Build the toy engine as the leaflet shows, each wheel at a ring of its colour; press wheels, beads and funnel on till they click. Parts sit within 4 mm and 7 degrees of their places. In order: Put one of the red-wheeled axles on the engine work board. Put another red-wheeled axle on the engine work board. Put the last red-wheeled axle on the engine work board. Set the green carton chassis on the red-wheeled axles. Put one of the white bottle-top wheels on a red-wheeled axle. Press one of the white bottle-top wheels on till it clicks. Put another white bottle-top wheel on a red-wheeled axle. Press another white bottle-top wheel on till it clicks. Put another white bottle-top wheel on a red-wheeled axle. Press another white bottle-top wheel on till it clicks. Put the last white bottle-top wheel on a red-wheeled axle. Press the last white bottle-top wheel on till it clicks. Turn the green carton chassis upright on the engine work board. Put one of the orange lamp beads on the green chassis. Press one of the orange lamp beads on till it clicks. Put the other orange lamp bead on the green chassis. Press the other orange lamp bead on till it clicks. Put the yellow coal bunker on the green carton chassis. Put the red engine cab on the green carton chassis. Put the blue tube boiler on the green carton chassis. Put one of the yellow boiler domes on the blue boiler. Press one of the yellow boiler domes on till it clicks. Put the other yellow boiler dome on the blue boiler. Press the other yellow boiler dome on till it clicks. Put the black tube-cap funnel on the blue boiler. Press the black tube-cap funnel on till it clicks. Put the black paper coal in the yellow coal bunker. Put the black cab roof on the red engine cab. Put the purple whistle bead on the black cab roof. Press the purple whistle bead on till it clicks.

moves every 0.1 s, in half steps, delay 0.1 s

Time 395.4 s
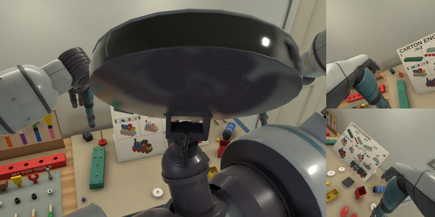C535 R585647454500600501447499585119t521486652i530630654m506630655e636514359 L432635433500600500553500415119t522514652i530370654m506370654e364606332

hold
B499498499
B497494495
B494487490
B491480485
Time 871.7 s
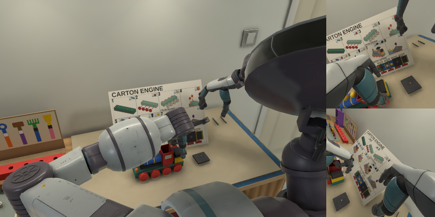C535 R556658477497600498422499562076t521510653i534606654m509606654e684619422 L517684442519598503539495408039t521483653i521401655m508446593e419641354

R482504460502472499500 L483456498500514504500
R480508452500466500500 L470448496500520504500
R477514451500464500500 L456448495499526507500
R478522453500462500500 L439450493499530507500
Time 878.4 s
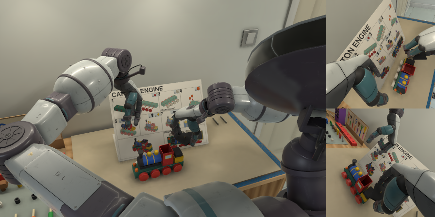C535 R520669443499600501435499576053t522519653i534593655m509594655e649632437 L470658450498582443474444421039t521483653i521401655m508446593e416613359

R446506482502538499500
R452508484501534497500
R459512484501528497500
R469514490502520499500e441508506
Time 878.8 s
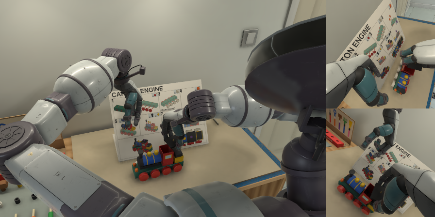C535 R510670440499600501455499589053t522519653i534593655m509594655e634635440 L470658450498582443474444421039t521483653i521401655m508446593e416613359

R480514493502514499500e464502505
R491510496e479506500
R496508498500502500500e493506499
R500506500
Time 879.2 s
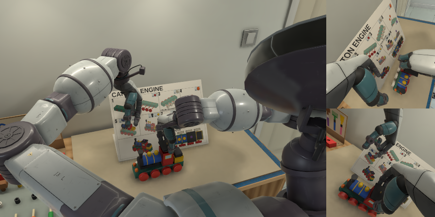C535 R505672438500600501465499594053t522519653i534593655m509594655e625637441 L470658450498582443474444421039t521483653i521401655m508446593e416613359

hold
hold
hold
R499502503499502503500
R497506506500504504500
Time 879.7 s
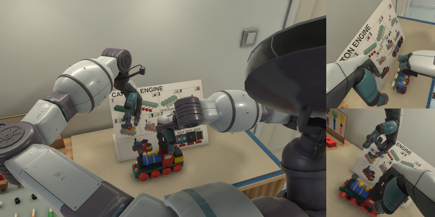C535 R505673438499600501466499594053t522519653i534593655m509594655e626638441 L470658450498582443474444421039t521483653i521401655m508446593e416613359

R498506505500504504500 L500500500
R498506501
R500506500
R500508500
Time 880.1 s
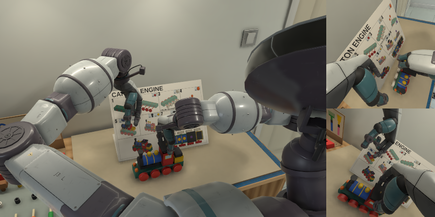C535 R505674439497600501468498595053t522519653i534593655m509594655e626639440 L470658450498582443474444421039t521483653i521401655m508446593e416613359

R500508500
R500508500
R500508500
R500508500
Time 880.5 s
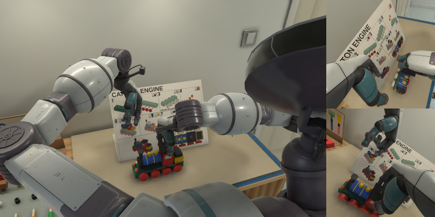C535 R505676439497600501468498595053t522519653i534593655m509594655e626640440 L470658450498582443474444421039t521483653i521401655m508446593e416613359

hold
hold
Rt502507499
hold
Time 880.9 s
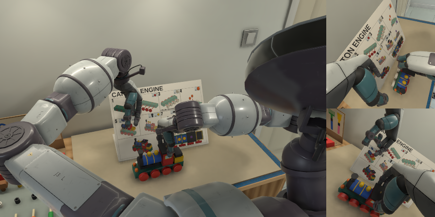C535 R505677439497600501468498595053t522519653i534593655m509594655e626640440 L470658450498582443474444421039t521483653i521401655m508446593e416613359

hold
Lt500504501i499495501
Lt500513501i499485501
Lt500523500i500478500
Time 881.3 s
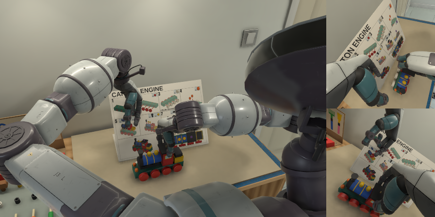C535 R505677439497600501468498595053t523519653i534593655m509593655e626640440 L470658450498582443474444421047t521488654i521395656m508446593e416613359

Lt500525498i501477497
Lt500519497i501484496
Li501493498
Rt499507499
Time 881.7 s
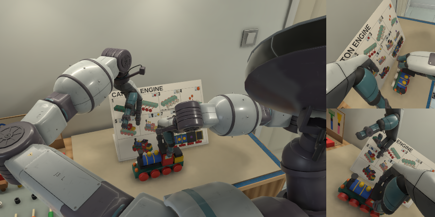C535 R505677439497600501468498595053t523519653i534593655m509593655e626640440 L470658450498582443474444421082t521513652i522375654m508446593e416613359

hold
hold
hold
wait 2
Rt500506500m500497499 Lt501493502i500501501
